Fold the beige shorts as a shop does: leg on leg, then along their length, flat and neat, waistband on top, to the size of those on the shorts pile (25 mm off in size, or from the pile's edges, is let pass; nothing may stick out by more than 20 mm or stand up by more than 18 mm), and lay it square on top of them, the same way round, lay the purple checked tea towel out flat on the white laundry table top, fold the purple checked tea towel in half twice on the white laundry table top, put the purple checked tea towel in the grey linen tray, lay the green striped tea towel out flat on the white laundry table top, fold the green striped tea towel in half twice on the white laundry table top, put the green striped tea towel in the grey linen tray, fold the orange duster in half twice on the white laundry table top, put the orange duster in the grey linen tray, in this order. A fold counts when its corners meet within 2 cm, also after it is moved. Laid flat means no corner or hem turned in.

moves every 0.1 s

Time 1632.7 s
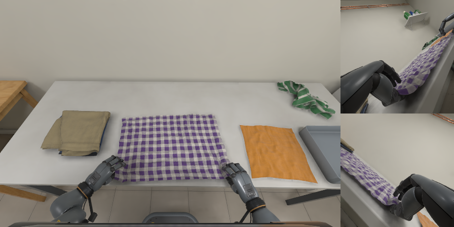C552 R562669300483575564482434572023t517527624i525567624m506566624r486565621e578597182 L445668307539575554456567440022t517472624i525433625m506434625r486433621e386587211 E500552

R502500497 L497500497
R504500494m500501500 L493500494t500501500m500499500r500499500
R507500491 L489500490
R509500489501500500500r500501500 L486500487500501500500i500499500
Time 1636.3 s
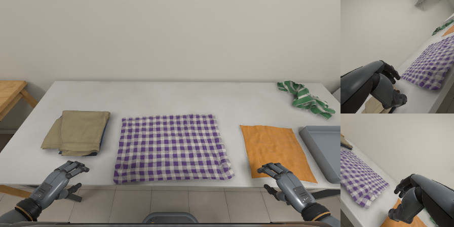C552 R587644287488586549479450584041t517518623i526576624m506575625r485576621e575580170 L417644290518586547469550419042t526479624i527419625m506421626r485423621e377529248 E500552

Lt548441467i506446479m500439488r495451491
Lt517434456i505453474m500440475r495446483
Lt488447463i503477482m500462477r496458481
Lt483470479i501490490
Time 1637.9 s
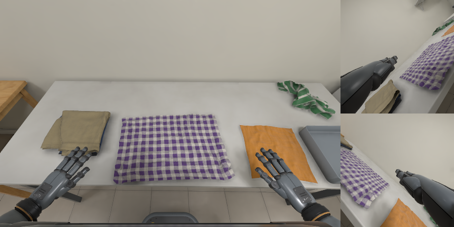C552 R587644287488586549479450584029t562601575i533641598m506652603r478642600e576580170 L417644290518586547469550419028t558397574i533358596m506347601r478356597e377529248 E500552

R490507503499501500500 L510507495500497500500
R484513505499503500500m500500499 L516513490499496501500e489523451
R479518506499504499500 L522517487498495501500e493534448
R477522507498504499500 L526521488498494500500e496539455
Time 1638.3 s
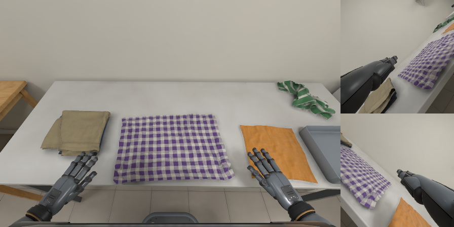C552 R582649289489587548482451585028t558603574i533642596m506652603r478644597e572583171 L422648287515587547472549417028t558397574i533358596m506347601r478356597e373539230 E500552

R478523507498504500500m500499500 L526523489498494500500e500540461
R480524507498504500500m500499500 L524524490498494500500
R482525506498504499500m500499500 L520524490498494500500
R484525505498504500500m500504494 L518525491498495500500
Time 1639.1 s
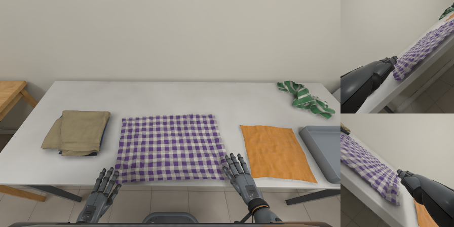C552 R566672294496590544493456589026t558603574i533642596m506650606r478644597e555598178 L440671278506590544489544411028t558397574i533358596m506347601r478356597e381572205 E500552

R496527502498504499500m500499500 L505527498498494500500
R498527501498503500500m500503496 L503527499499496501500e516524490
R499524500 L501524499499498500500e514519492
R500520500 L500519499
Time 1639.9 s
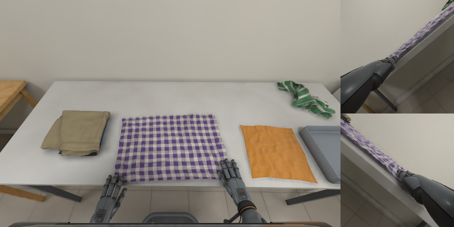C552 R565688294498591542496458591026t558603574i533642596m506650606r478644597e547605185 L442687278503591542494542409028t558397574i533358596m506347601r478356597e390586201 E500552

Rm500500499
R500500500m500503495
Rm500500499
Rm500505493
Rm500505492 L499500501
Rm500506491
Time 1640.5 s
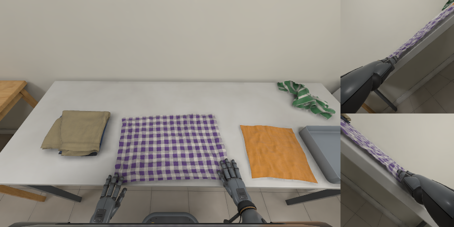C552 R565688294498591542496458591027t558603574i533642596m506651604r478644597e547605186 L442687278503591542494542409028t558397574i533358596m506347601r478356597e390586201 E500552

Rm500500499
Rm500499500
hold
Rm500503496
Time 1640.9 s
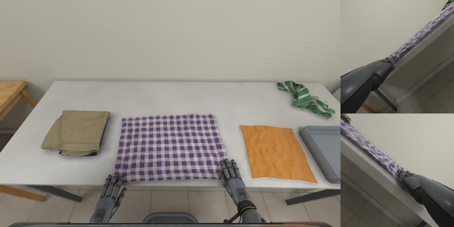C552 R565688294498591542496458591026t558603574i533642596m506649606r478644597e547605186 L442687278503591542494542409028t558397574i533358596m506347601r478356597e390586201 E500552

R500501500m500504494
R500502500m500505493 L500501500
R500502500m500501497 L500502500
R500502500m500501496 L500502500
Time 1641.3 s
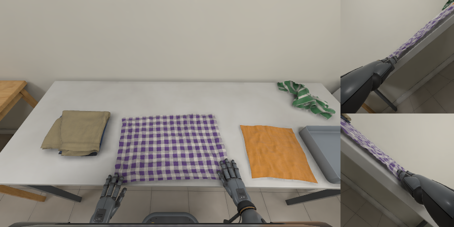C552 R565689294498591542496458591027t558603574i533642596m506651604r478644597e546605186 L442688278503591542494542409028t558397574i533358596m506347601r478356597e390586201 E500552

R500503500m500501497 L500502500
R500504500m500503494 L500503500
R500503501m500503495 L500503500
R500502500m500501498 L500502500
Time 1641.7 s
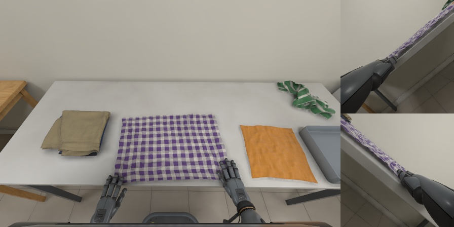C552 R565690294498591542496458590029t558603574i533643595m506654598r478644597e546606187 L442689278503591542494542410028t558397574i533357596m506347601r478356597e390587201 E500552

R500502500m500498503 L500502500
R500502500
Ri500499502m500497504 Lm500501501
Rm500499503
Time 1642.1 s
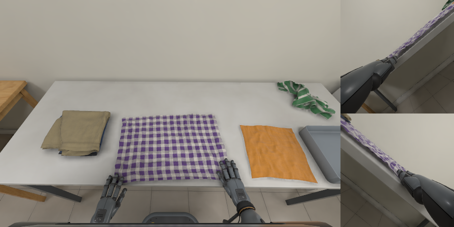C552 R565690294498590543496457590029t558603574i533644595m506653600r478645597e546606187 L442689278503591542494542410029t558397574i533357596m506346600r478356597e391587201 E500552

Li500501501m500501502
R501500500i500498502 L500499500
R501494500t501500500 L500493500i500501502
R500487500i500498502e511493490 L500486500m500502502
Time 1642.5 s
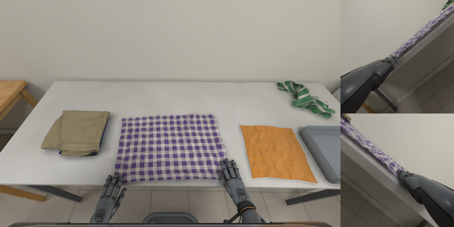C552 R565688294498591542496458591028t559603574i533642597m506653602r478645597e546605186 L442687278503591542494542409028t558397574i533357597m506347602r478356597e390586201 E500552

R499484499i500501500m500500499e511491489 L501483501500500501500i500500501m500500499
R499484495t499500500e505489489 L501484505i500500499
R496488485t500500499m500500499e494486487 L501489517m500499499
R493493475t499500500e485483485 L500493526
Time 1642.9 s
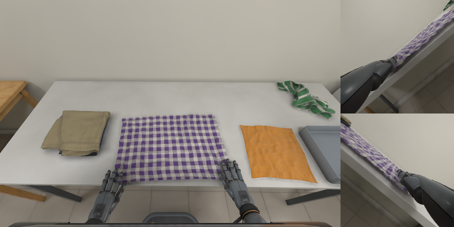C552 R564682290498591542496458591028t558603574i533643597m506653601r478645597e548600181 L442681283502591542494542410027t558397574i533359599m506347601r478356597e387583202 E500552

R493497476i500500499e484484488 L500496526i500501500
R494500482e490489493 L500500520i500501500
R497509491e498498498 L500508511
R500516497499501500500e502505504 L500515503i501496495
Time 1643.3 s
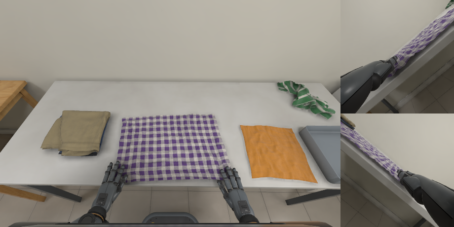C552 R562684283499591542496458591028t558603574i533643596m506652601r478645597e543596178 L442683290502591542494542409026t558397574i533363603m506347602r478356597e388586206 E500552

R501515500e503507505 L501515499
R500512500i500500501e502506505 L501512500
R500507500 L500507500
R500502500
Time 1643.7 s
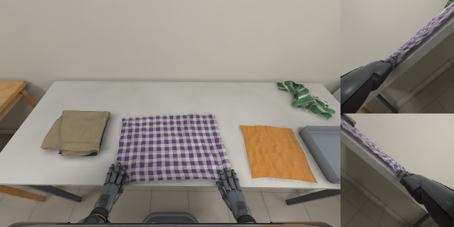C552 R562689283499591541497458591028t558603574i533643596m506652601r478645597e544598179 L442687290503591542494542410027t558397574i533360600m506347602r478356597e390590206 E500552

hold
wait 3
R500501500 L500501500
R500503500 L500502500
R500503500 L500502500
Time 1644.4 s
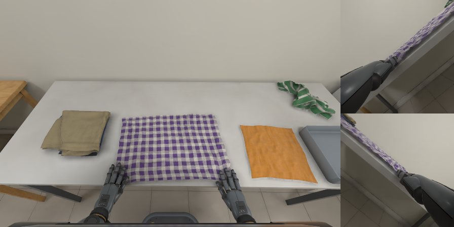C552 R562689283499591541497459591028t558603574i533643597m506652601r478645597e544599180 L442688290502591542494542410027t558397574i533360600m506347602r478356597e390590206 E500552

R500503500 L500503500i500500499
R500503500 L500503500i500500499
R500503500i500499500 Li500500498
R500503500r500499501 L500502500i500499498
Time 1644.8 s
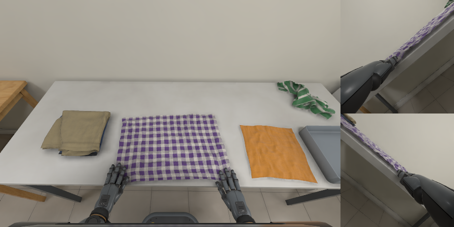C552 R562690283499591542497458591029t558603574i533644595m506654600r478645596e544599181 L442688290503590543494543410027t558397574i533359599m506347602r478356597e390591206 E500552

R500503500m500499502 Li500499497
L500502500i500499496
Rm500498503r500498502 Li500499495
Ri500498502 Li501497492
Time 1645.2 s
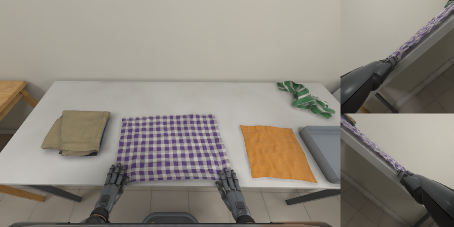C552 R562690283499591543497457590029t558603574i533644595m506655600r478645596e543599181 L442689290503590543494543410028t558397574i533358596m506347602r478356597e391591206 E500552

Rm500497504
Ri500498503r500498502 Li500497498
Rm500497504 Li500501504
Rm500496504r500498503e510499497 Li500502506m500501500
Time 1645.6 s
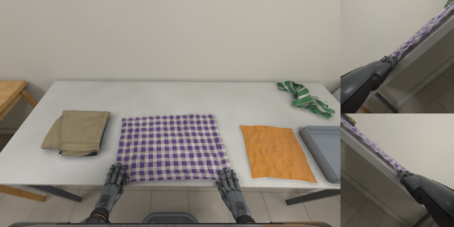C552 R562690283499590543497457590029t558603574i533643596m506654600r478645596e543599181 L442689290503591542494542410030t558397574i534355592m506347601r478356597e391591206 E500552

R501502500i500498503e517498495 Li500501503
Re519498495 Li500502502
Rr500498502e518498496
Ri500498502e517498497 Li500501501
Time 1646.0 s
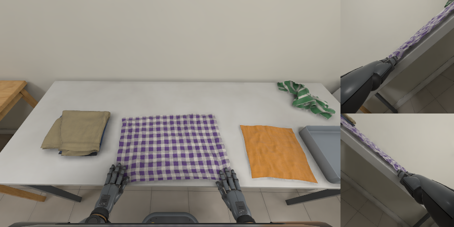C552 R562690283499590543497457590028t558603574i533643596m506653601r478644597e550598179 L442689290503591542494542410028t558397574i533357596m506347601r478356597e390591206 E500552

R500503499498500500500e516498497
Re514498498
Ri500498502m500497503e513498498 Lm500500501
Re512498499
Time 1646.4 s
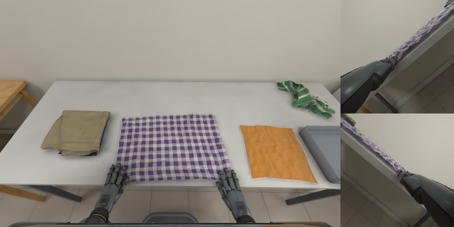C552 R562690283499590543497457590028t558603574i533643596m506653601r478644597e556597178 L442689290503591542494542410028t558397574i533357596m506347601r478356597e390591206 E500552

Rr500498501e511498499
Re510498500
Re509498500
Re509499500
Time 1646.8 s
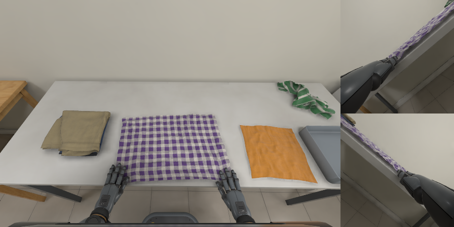C552 R562690283499590543497457590028t558603574i533643596m506653601r478643597e561597177 L442689290503591542494542410028t558397574i533357596m506347601r478356597e391591206 E500552

Rr500498502e509499499
Re508499500
Rm500497504r500498503e507499500
Re508499501
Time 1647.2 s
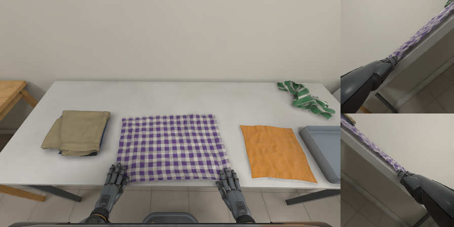C552 R562690283499590543497457590028t558603574i533643596m506653601r478643597e566595177 L442689290503591542494542410028t558397574i533357596m506347601r478356597e391591206 E500552

Re509499501
Rr500499502e510499502
Re513499503
R500503500e518498505
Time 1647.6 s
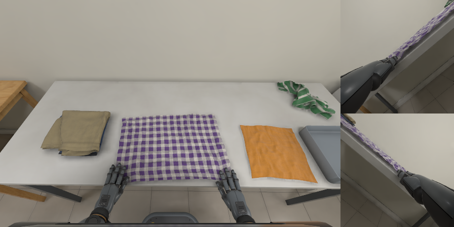C552 R562690283499590543497457590028t558603574i533643596m506653601r478644597e574594178 L442689290503591542494542410028t558397574i533357596m506347601r478356597e391591206 E500552

Re526497508
R500502499r500499501e530495511 L500499500
R500495498e519493505 L500492500
R500487498e507489495 L500483500
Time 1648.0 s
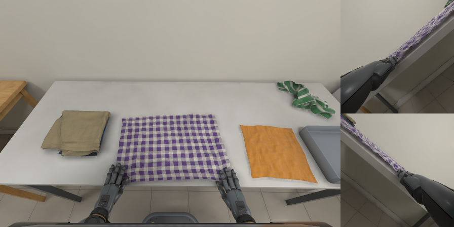C552 R562689283499590543497457590027t558603574i533641598m506651604r478643599e585592181 L442687290502591542494542410028t558397574i533357596m506347602r478356597e390590206 E500552

R500476498i500501499m500500499r500501499 L500474500
R501468499m500502497r500501498 L499468500
R505468497 L495468497
R511470495i500501499m500502498 L491470494
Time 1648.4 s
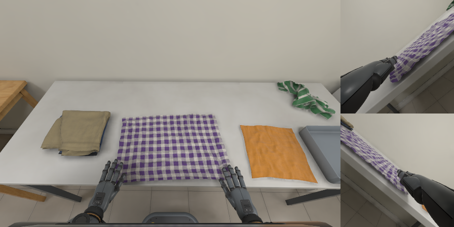C552 R563676282499591542497458591027t558603574i533642597m506652602r478643597e590583178 L441674289502591542494542409028t558397574i533357596m506347602r478356597e384580206 E500552

R518472493 L485472490
R523474490e513467494 L480474487
R523479489e535462514 L480479487
R521484491e557458540 L481484488
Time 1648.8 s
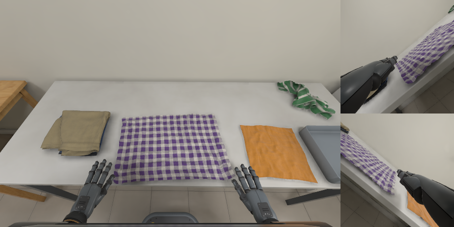C552 R572665278499591541497459591028t558603574i533643596m506653601r478644597e601567179 L433663284503591542494542409028t558397574i533357596m506347602r478356597e378564208 E500552

R519488494e552462548 L485488490
R517491495e536470543 L488491492
R511494495e521480530 L491494495e495486512
R504497497e508492513 L494498497
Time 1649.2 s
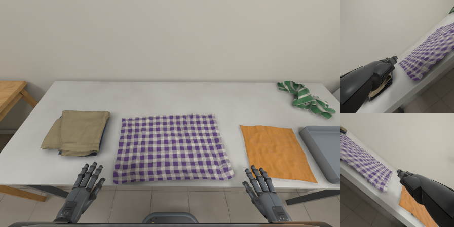C552 R579661275499591542497458591028t558603574i533643596m506653601r478644597e617554196 L427659280502591542494542409028t558397574i533357596m506347602r478356597e375554211 E500552

Re502499504
hold
L501500500
hold
